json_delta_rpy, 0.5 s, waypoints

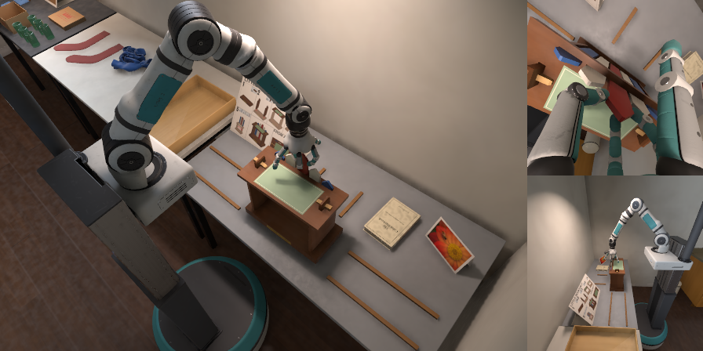R 509 -218 353, 3 -2 -100, -30 -95 1, 36, tips 0 -28 146, 98 -32 141, 18 26 147, -11 15 142, -89 -29 145. Base. Camera -127 -747 1365, 39 46 -79, 67 -73 -9

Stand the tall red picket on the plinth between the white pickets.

{"arm": {"position": {"x": 0.3, "y": 0.1, "z": -11.2}, "rotation": {"roll": 0.0, "pitch": -0.1, "yaw": 0.0}, "grip": 0.13, "thumb": {"thumb_x": 0.0, "thumb_y": 10.4, "thumb_z": -4.3}, "index": {"index_x": 1.8, "index_y": -0.5, "index_z": -0.8}, "middle": {"middle_x": -6.0, "middle_y": -15.0, "middle_z": -6.0}, "ring": {"ring_x": -0.3, "ring_y": 0.3, "ring_z": -0.1}, "little": {"little_x": 0.0, "little_y": -0.1, "little_z": -0.1}}, "base": {"forward": -0.1, "left": 0.0, "turn_left": 0.0}}
